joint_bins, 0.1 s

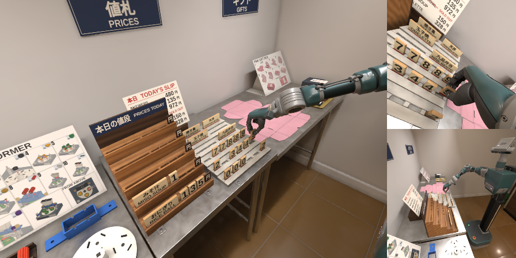R joints 75 78 -97 114 37 -42 62, 525 -307 53, 13 0 -99, 99 0 13, 3, tips 15 38 124, 23 56 125, 6 56 125, -10 40 61, -21 40 55. Torso joints 695. Base. Camera 152 292 519, 68 -49 -54, -63 -77 -9

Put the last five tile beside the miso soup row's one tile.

132 128 132 132 135 120 125 0 128 128 128 128 128 128 128 128 128 128 128 127 128 129 127 128 128 128 128
